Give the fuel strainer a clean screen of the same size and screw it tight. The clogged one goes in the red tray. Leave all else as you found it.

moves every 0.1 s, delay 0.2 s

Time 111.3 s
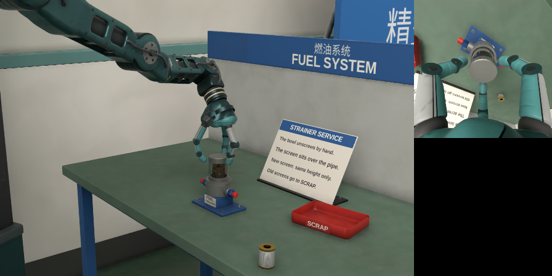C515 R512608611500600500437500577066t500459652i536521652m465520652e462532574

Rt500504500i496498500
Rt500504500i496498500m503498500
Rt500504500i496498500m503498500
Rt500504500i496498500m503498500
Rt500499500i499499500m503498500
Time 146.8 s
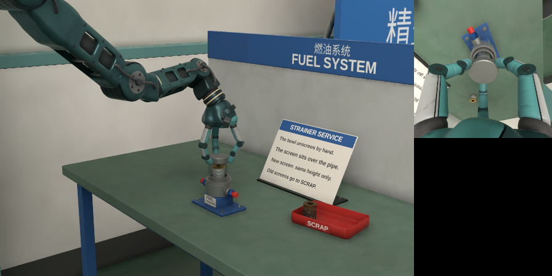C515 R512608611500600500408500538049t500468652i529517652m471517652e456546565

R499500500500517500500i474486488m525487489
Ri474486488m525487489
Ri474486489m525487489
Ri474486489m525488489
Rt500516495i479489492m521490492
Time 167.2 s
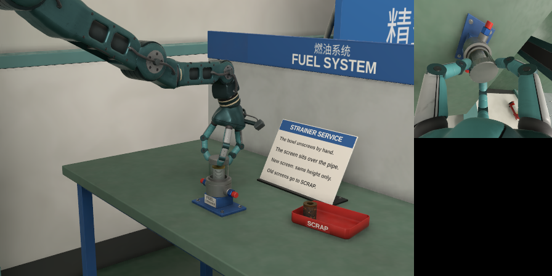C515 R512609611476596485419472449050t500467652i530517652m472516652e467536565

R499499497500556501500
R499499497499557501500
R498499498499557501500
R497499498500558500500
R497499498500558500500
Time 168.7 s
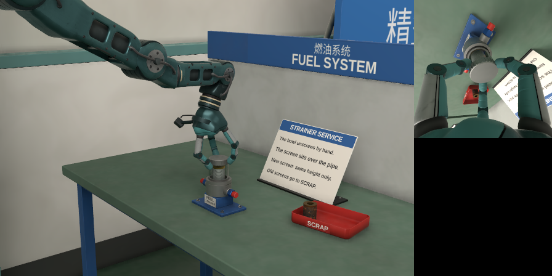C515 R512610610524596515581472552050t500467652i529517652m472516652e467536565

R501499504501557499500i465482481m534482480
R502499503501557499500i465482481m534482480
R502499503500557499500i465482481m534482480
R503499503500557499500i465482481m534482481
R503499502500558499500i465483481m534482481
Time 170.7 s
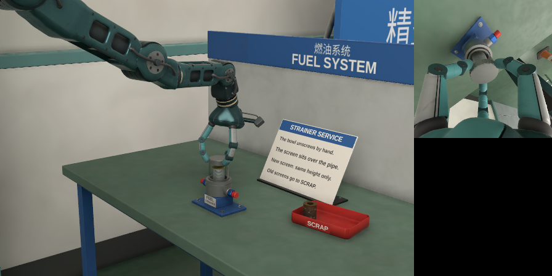C515 R513610612484596478445473421049t500470651i528516651m469518653e467536564

Rt500506498i490496497m511495497
R497500499499501500500t500499500i500500501m499500500
R497500499499497500500t500499500i501500500
R497500499499490500500t500499500i501500500m499501500
R497501499499478500500t500499500i501500499m498501500
R497501500499467500500t500495500i504502500m495503500
R497500500499462501500t500493501i505503500m496502500
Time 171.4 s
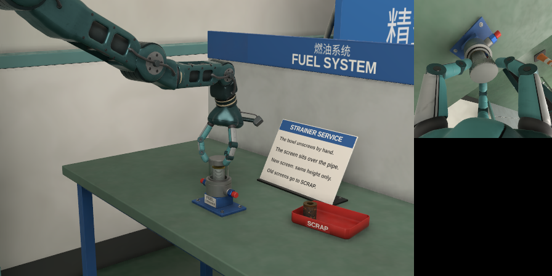C515 R513609612486596476451472417054t500467651i531518652m467519653e467537564

R498499500500464501500t500493500m498501499
R500499500501477500500t500496500
Rt500499500
hold
hold
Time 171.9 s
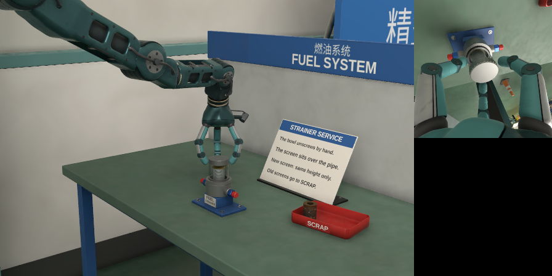C515 R512609612502596472505472404066t500458652i535520652m464521653e467536565

R500500500t500502500i498499500m502499500
Rt500504500i496498500m504498500
hold
Rt500504500i496498500m504498500
Rt500504500i496498500m504498500
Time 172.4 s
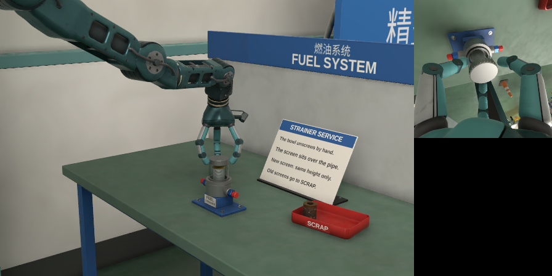C515 R512610612502596472506472404061t500461652i534519652m466520652e467537565

Rt500504500i496498500m504498500
Rt500504500i501500500m501499500
Rt500509498i488493496m513493496
Rt500519493i475485489m526485488
Rt500527488i465480481m535480480
R500500500500502500500
R500500500500510500500
R501499499499519500500
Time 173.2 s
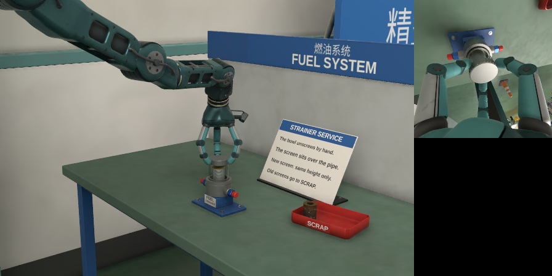C515 R512610612502596472506472404050t500467652i529517652m471517652e467537564

R501500499499528500500m533481481
R502500500499534500500
R500500499499537500500i469482483m535480480
R499500498499536500500t500523491m535480480
R497500500500524500500
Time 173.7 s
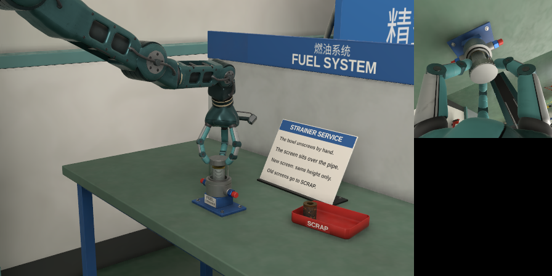C515 R513610612491596473472472408049t500469650i528516651m469518653e467536565

Ri470483483m538478478
R497500500
Ri468483483
Rt500516494i475487488m530483485
Rt500506499i491495498m511494497
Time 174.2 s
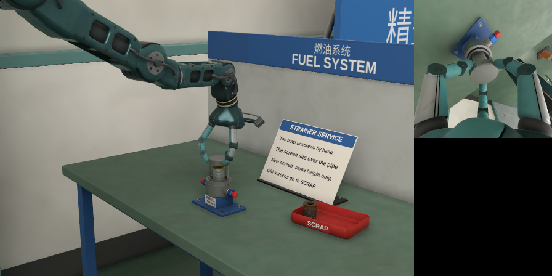C515 R513610612484596478445473421049t500470650i528516651m469518653e467537564

Rt500499500i500500501m499500500
R497499499499501500500t500499500i501500500
R497498499t500499499i500500499m498501500
R498491499501498499500t500499500i501500499m498501500
R498481499504495498500t500495500i504502500m495503500
R498471498507493496500t500487501i511506500m491505500
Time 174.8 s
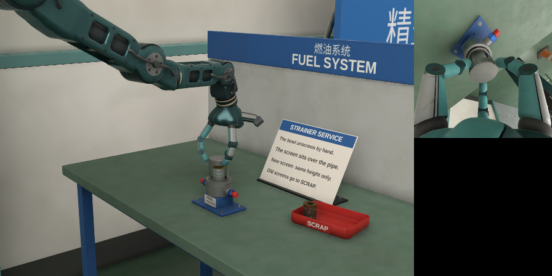C515 R513609611484596478445473421055t500466651i531518652m467519653e466537564

R496466496508492495500t500481501i515508500m488507499
R490468492510495494500t500480501i516509500m486508499
R486473489511498494500t500482500i516509500m485509499
R486480490509499495500t500483500i516509500m484509500
R490486492506500497500t500482500i516509500m484509500
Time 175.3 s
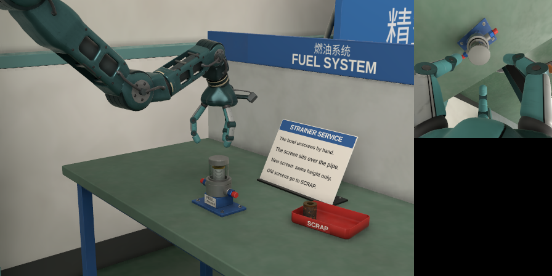C515 R510593609495600492452491413092t500445652i546527652m453527652e460552556

R495493496503500499500t500482500i516509500m484509500
Rt500488501i514508500m486508500
R501501501500500500500t500493501
Rt500494500
R500500500t500496499
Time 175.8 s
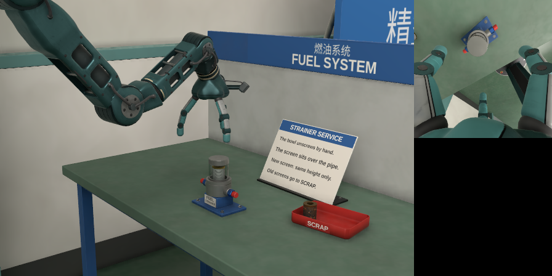C515 R506588607500600500452500412147t500419653i571541652m429541653e455559550

Rt500499499
hold
hold
hold
hold
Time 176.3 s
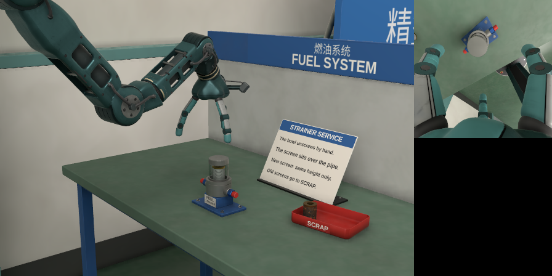C515 R506588607500600500452500412148t500416652i573542652m427542653e455559550

hold
hold
hold
hold
hold
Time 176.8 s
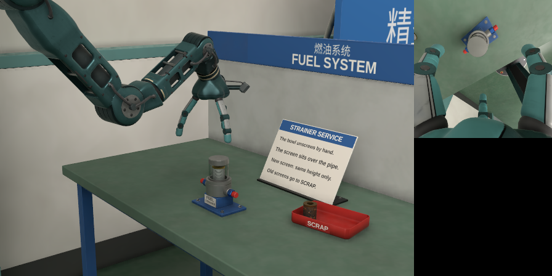C515 R506588607500600500452500412148t500416652i573542652m427542653e455559550

done
